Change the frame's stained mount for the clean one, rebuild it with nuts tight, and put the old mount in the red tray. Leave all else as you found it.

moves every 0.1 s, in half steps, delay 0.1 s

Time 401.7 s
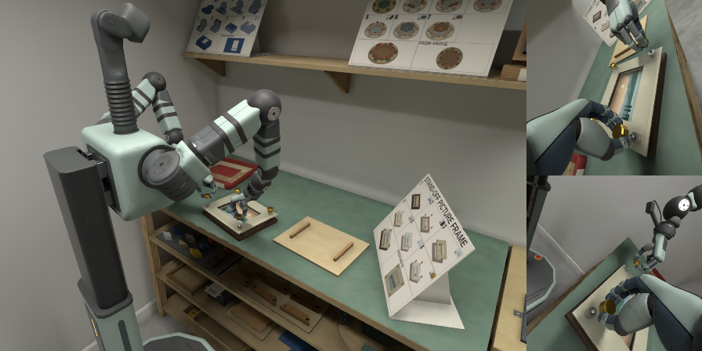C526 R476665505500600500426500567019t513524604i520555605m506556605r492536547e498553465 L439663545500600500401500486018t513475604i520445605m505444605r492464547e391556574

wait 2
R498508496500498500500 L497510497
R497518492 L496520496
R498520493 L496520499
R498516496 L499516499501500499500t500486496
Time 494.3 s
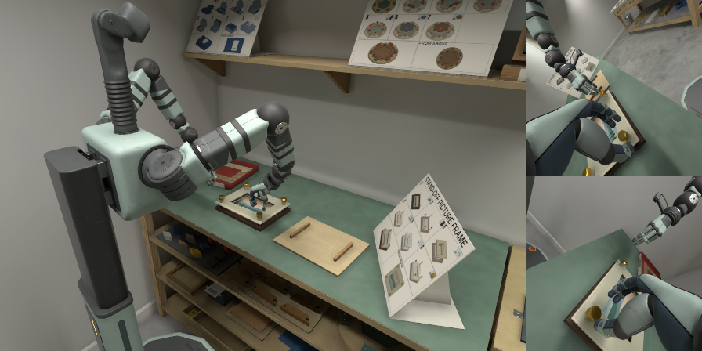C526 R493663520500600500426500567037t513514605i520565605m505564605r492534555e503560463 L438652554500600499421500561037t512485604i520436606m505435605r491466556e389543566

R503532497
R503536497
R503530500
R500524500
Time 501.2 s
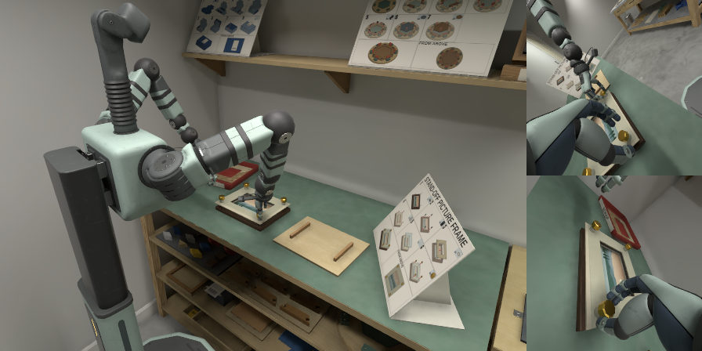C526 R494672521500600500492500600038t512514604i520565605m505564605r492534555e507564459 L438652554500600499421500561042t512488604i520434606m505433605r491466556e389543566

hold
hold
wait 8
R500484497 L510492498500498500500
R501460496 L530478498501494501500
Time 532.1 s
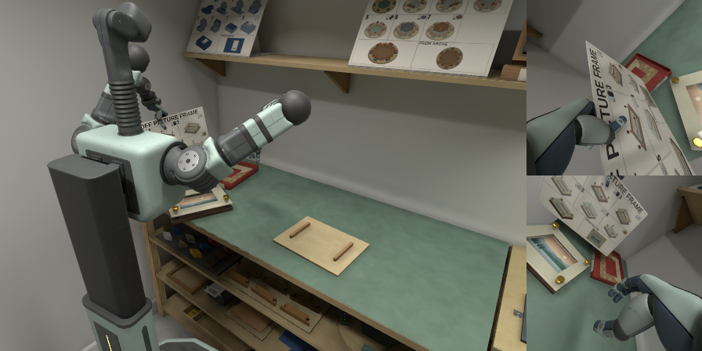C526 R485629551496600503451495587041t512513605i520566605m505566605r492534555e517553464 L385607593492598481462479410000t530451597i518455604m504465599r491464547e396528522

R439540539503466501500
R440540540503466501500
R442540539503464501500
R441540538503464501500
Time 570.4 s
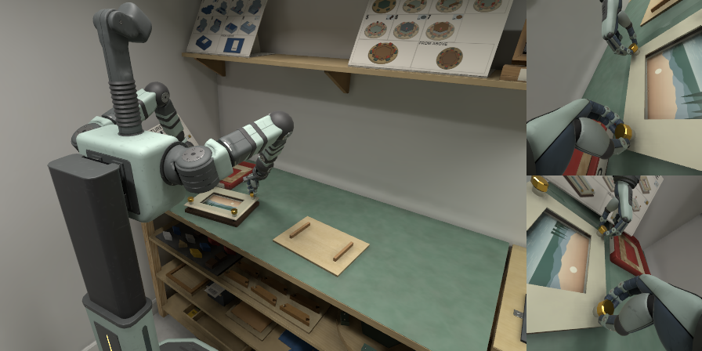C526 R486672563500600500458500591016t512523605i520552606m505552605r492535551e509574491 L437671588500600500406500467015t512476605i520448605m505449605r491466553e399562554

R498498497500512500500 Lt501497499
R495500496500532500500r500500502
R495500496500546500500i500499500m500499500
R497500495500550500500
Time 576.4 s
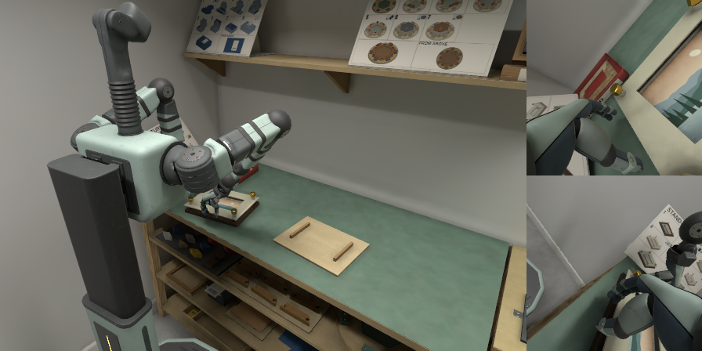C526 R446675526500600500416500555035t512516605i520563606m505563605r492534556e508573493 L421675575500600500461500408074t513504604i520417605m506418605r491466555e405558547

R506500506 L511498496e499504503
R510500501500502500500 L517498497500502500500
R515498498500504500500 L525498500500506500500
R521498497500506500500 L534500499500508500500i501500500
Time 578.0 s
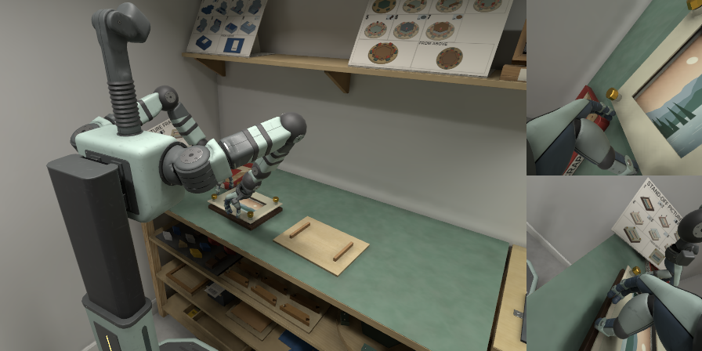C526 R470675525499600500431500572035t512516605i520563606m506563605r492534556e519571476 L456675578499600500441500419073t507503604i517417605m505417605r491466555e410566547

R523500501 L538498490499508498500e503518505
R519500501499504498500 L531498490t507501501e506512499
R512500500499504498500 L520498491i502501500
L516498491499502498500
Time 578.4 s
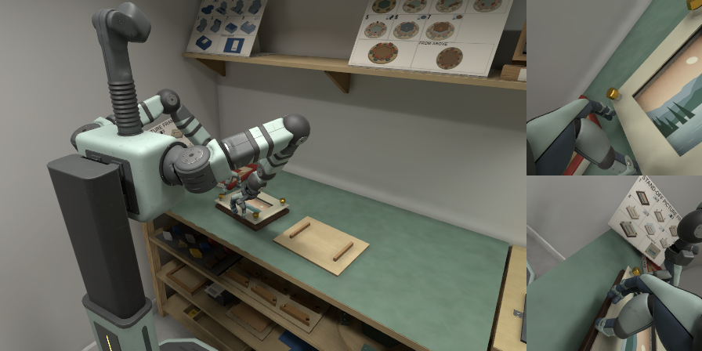C526 R474675525500600500434500575035t512516605i520563606m506563605r492534556e520571474 L463674578500600500438500422073t507503604i517417605m506417605r491466555e410568548

R500498496 L504496495
R493496492 L497494499i502500500
R493496492m500501500 L496494500
R494498494
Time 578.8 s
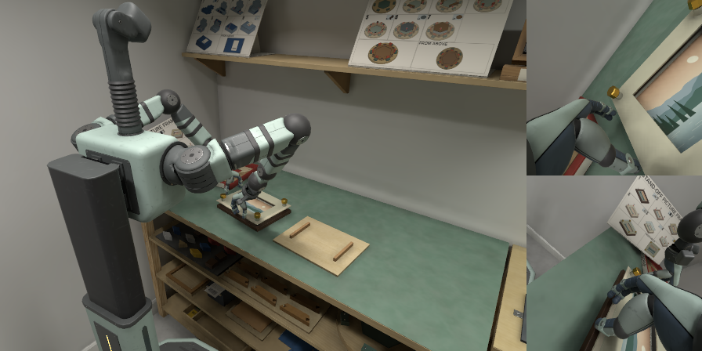C526 R474674525500600500435500576035t512516605i520563606m505563605r492534556e520571474 L463674578500600500437500422073t510503604i519417605m506417605r491466555e410568548

Lt502501500
hold
hold
hold
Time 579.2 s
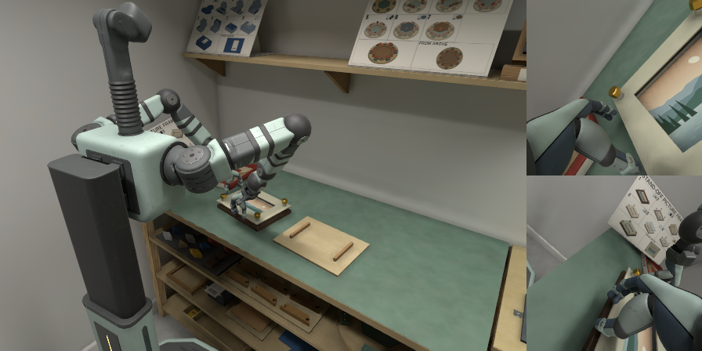C526 R474674524500600500435500576035t512516605i520563606m505564605r492534556e520571474 L463674578500600500437500422074t510504604i519417605m506417605r491466555e410567548

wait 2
Li500499500m500499500r500500501
Lt503503500i499497500m499498500r500501512
Lt503505499i499495499m498495500r499494532
Lt503506499i499495499m498494500r498463545
Lt503505499r498448534
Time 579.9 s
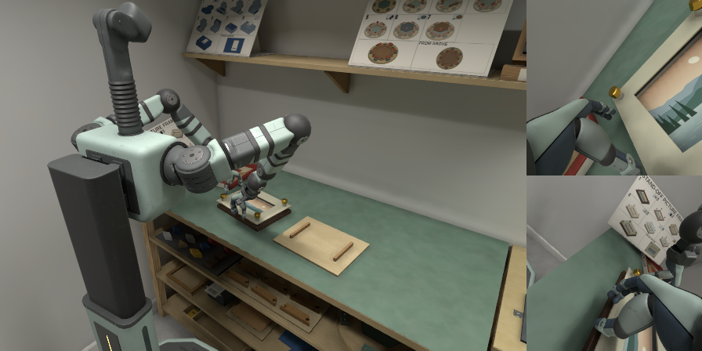C526 R474674524500600500435500576035t512516605i520563606m505564605r492534556e520571474 L463674578500600500437500422081t510507604i518413604m504413605r490459589e409567548

Li499498500r499456514
Lr501476500
Lr500488498
hold
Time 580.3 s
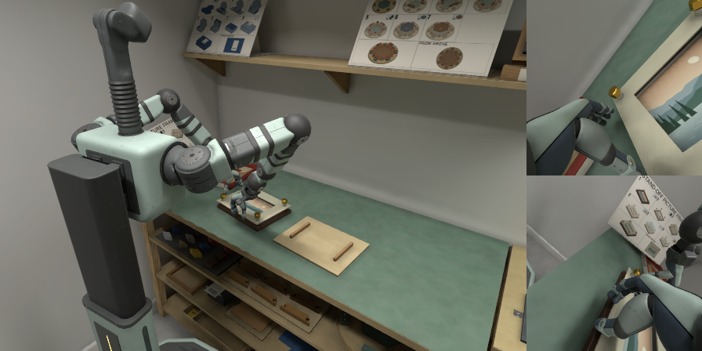C526 R474674524500600500435500576035t512516605i520563606m505564605r492534556e520571474 L463674578500600500437500422081t509510603i518410604m504411605r490413603e409567548

R497494499t500497500i500502500m500502500 L496486500t503493501i500504501m500504500r500503499
R496484497t500495500i500505500m500504500 L489462504t503489501i500507501m500507500r500509500
R497476495i500504500m500504500 L479434512t503487501i500509501m500510500r500511500
R498470492 L465416515t501489500i500509500m500511500r500510500
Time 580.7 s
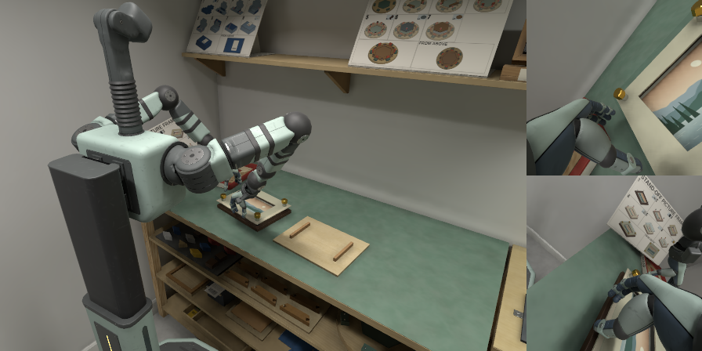C526 R474672524500600500435500576043t512512605i520567606m505567605r492534556e520568472 L461666580501600500437500422069t512500604i517418605m504418605r490419602e406561548

R499466494 L458410515497490502500t500494500i500510500m500511500r500510500
R504462495 L455416514490474506500t500494500i500511500m500511500r500504500
R513460495e503478469 L452418513488464507500t500495500i500505500m500505500r500505500
R523460496 L448414513488464507500i500504500m500504500r500504500
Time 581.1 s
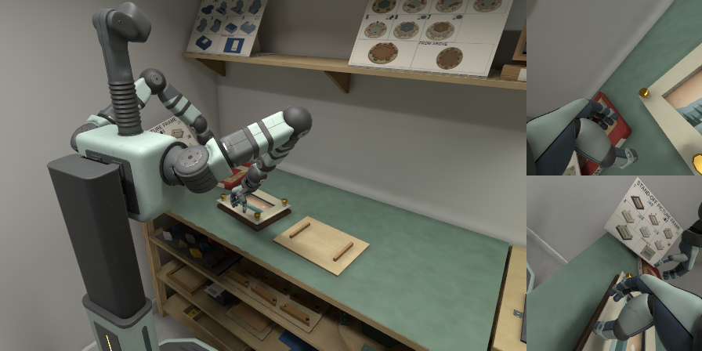C526 R475664523500600500435500576044t512511605i520568606m505568605r492534556e520563467 L452648582498600494450494413049t513492604i517430605m504430605r490428602e397546545

R525466495500506500500 L445410512487466505500t501489500i500505500
R523476496500516500500 L442410514487466505500t500499500i500501500m500501500r500501500
R519484496500524500500 L438412516488466507500i500501500r500501500
R516486500500526500500 L436416520488466507500i500499500
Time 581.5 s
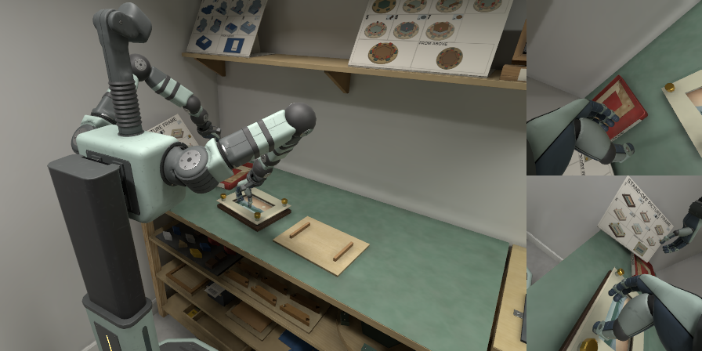C526 R481658522500600500443500582044t512511605i520568606m505568605r492534556e521560460 L440629585497599484474484405043t513487604i517432605m504432605r490431602e387535540

R522486499499524498500 L431422525490464503500
R531484499499524498500 L424428529497458502500
R537480500500524500500 L417436532500456500500
R538480499500524500500 L417440535500456500500
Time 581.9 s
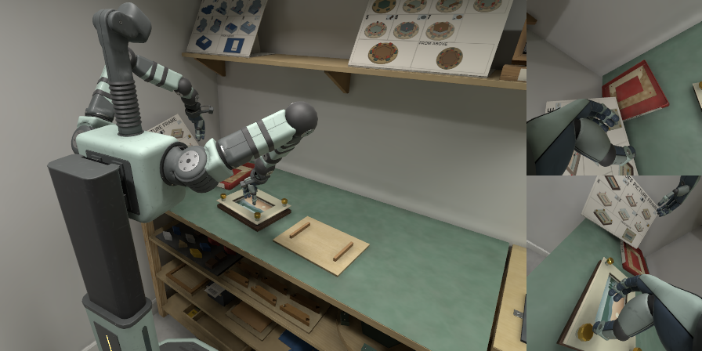C526 R488655522500600500459500591044t512511605i520568606m505568605r492534556e521558454 L425614591501598480504480402045t513489604i517432605m504432605r490431602e377528535

R538480499500524500500 L415442536500456500500
R536480498500522500500 L415444536500456500500
R534482499500520500500 L413448537500456500500
R532484500499520498500 L410454536501454502500
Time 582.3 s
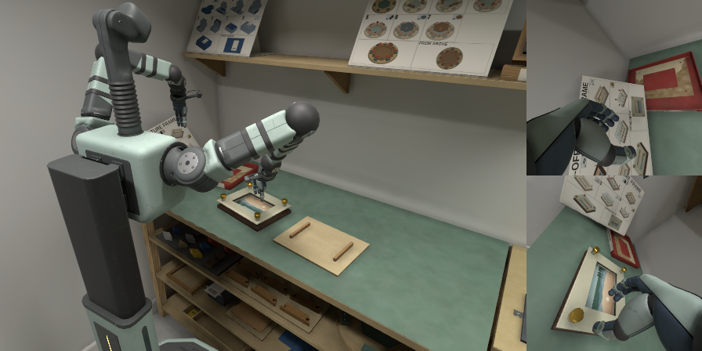C526 R496651522499600500475500597044t512511605i520568606m505568605r492534556e521557448 L407602599508598481535479409045t513489604i517432605m504432605r490431602e371525533

R530484500499518498500 L406466537502454499500
R529484498500516500500 L400482535503458494500
R524486498500516500500 L395496534504460491500
R520486498502514499500 L396506531504460491500
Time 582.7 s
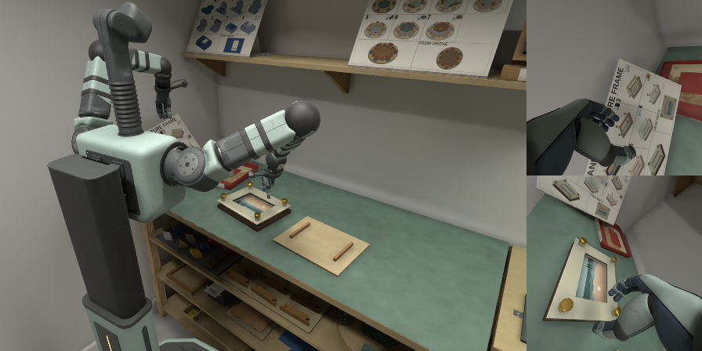C526 R503648522500600500489500599044t512511605i520568606m505568605r492534556e521555445 L384598608519597487565478427045t513489604i517432605m504432605r490431602e364526535

R518488499502512499500 L404510529504464491500
R520490498500512500500 L412510526505468493500
R518492499500510500500 L425510521503472494500
R513492499500508500500 L438508516502476495500
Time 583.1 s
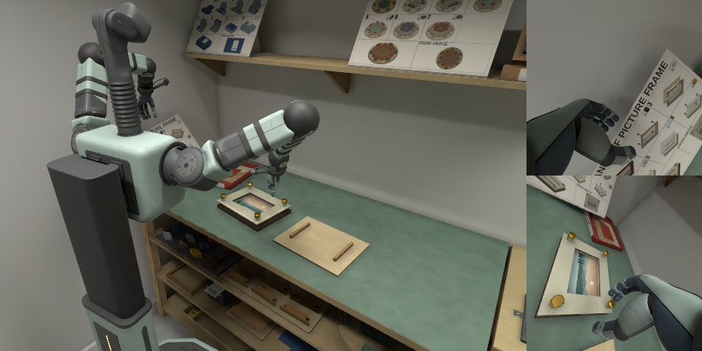C526 R507646523500600500496500600044t512511605i520568606m505568605r492534556e520555443 L368600614526596494577475442045t513489604i517432605m504432605r490431602e355528538

R511494496499508498500 L450506512503480496500
R510494497499506498500 L464504509503486496500
R506494499500504500500 L475502505501490497500
hold
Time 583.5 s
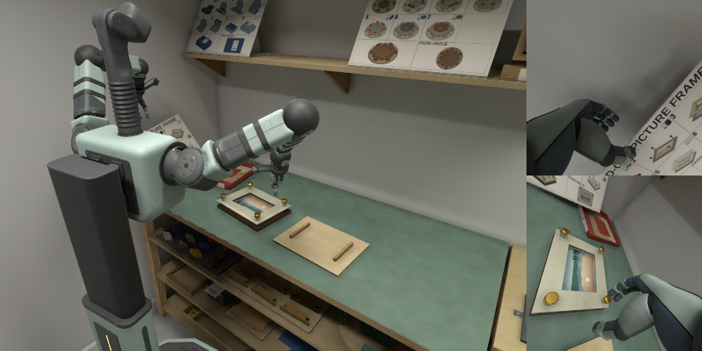C526 R509645522500600500501500600044t512511605i520568606m505568605r492534556e520554442 L359601616530596498583473452045t513489604i517432605m504432605r490431602e351530540

hold
hold
hold
hold
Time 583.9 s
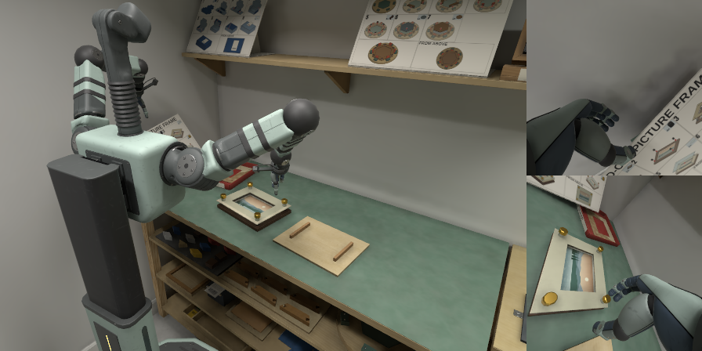C526 R509645522500600500501500600044t512511605i520568606m505568605r492534556e520554442 L359601616529596498583473452045t513489604i517432605m504432605r490431602e351530540

hold
L506520499502502499500
L515544498
L520558498503502501500
L520560498
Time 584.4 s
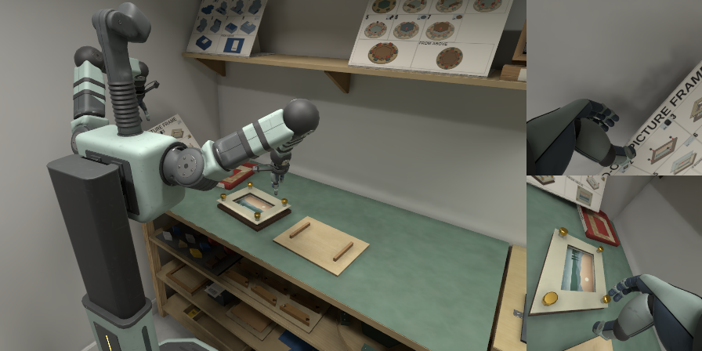C526 R509645522500600500501500600044t512511605i520568606m505568605r492534556e520554442 L362609616529596499583474450045t513489604i517432605m504432605r490431602e351532542

L517554497
L512546498
L510534497
L507524496
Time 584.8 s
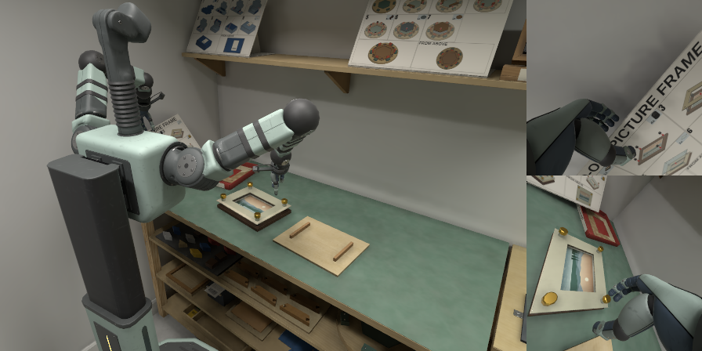C526 R509645523500600500501500600044t512511605i520568606m505568605r492534556e520554442 L365619616529596499583474450045t513489604i517432605m504432605r490431602e351535546

hold
L499502498
hold
hold
hold
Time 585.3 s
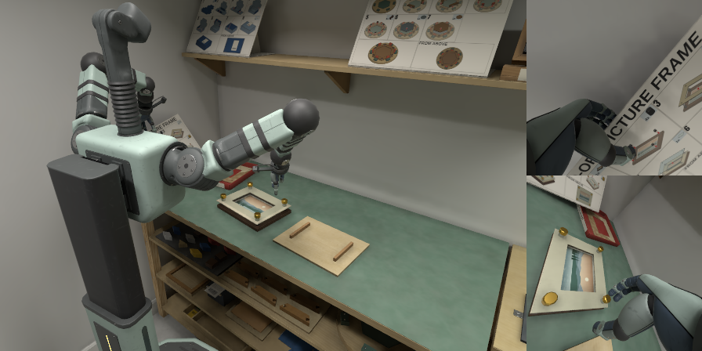C526 R509645522500600500501500600044t512511605i520568606m505568605r492534556e520554442 L366621616529596499583474450045t513489604i517432605m504432605r490431602e352536547

Lt500496500i500503500m500503500r500504500
Lt500495500i500505500m500505500r500505500
Lt500495500i500505500m500505500r500505500
Lt500496500i500505500m500505500r500505500
Lt500496500i500505500m500505500r500505500
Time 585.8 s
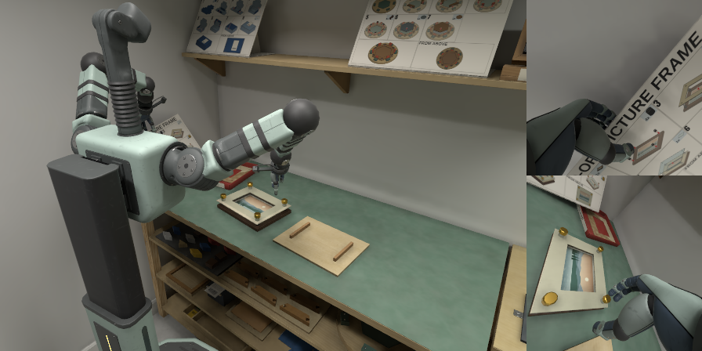C526 R509645522500600500501500600044t512511605i520568606m505568605r492534556e520554442 L366621616529596499583474450034t513484604i517438605m504437605r490437602e352536547

Lt500496500i500505500m500505500r500505500
Lt500496500i500505500m500505500r500505500
Lt500496500i500506500m500505500r500506500
Lt500496500i500506500m500505500r500506500
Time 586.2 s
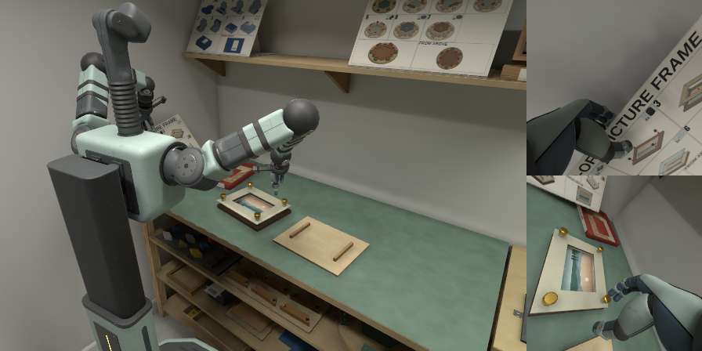C526 R509645522500600500501500600044t512511605i520568606m505568605r492534556e520554442 L366621616529596499583474450024t513480604i517444606m504443605r490444602e352536547

Lt500496500i500506500m500505500r500506500
Lt500496500i500506500m500505500r500506500
Lt500496500i500506500m500505500r500506500
Lt500495500i500506500m500505500r500506500
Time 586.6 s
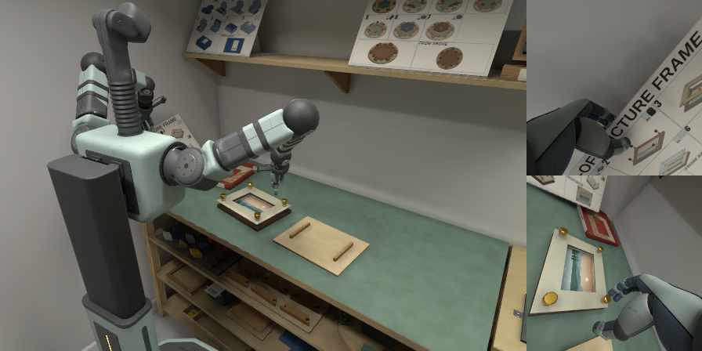C526 R509645522500600500501500600044t512511605i520568606m505568605r492534556e520554442 L366621616529596499583474450012t513475605i517451606m504450605r490451603e352536547

Lt500495500i500506500m500505500r500506499
Lt500495500i500505500m500505500r500505499
Lt500495500i500504499m500505500r500501499
Lt500495500m500504500
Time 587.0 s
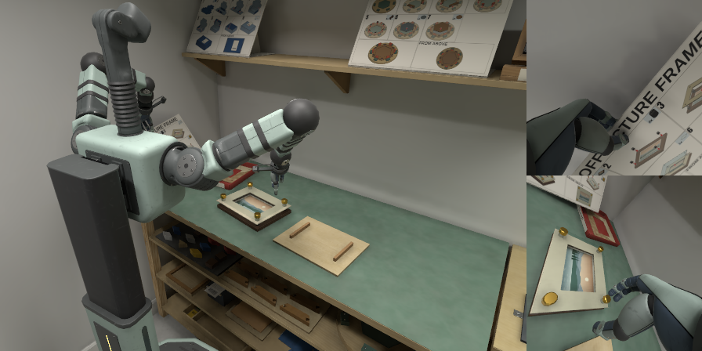C526 R509645523500600500501500600044t512511605i520568606m505568605r492534556e520554442 L366621616529596499583474450002t513470605i517456606m504456606r489456602e351536547

Lt500494498i500505498m500501499r500501500
Lt501484493i499511495m500503497r500502499
Lt503475487i498517492m500506495r501504498
Lt503474487i498517492m500507496r501505498
Li498517492r501504498
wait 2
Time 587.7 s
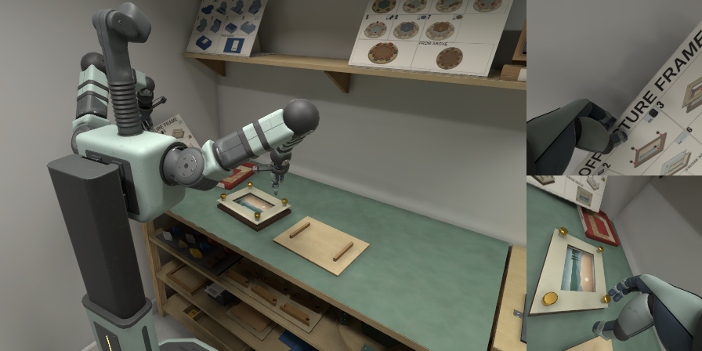C526 R509645523500600500501500600044t512511605i520568606m505568605r492534556e520554442 L366621616530596499583474450000t513468604i518458605m503457604r490456602e351536547

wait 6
L502496495
L507492492
L514488488
L521484484
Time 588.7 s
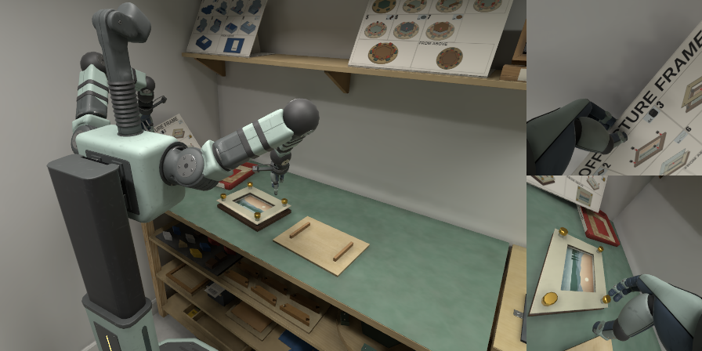C526 R509645523500600500501500600044t512511605i520568606m505568605r492534556e520554442 L368620615530596499583474450000t513467604i518458605m503457604r490456602e352535546

L528480480e509492495
L530478476
L532480475
L532480475i498518491r500502499
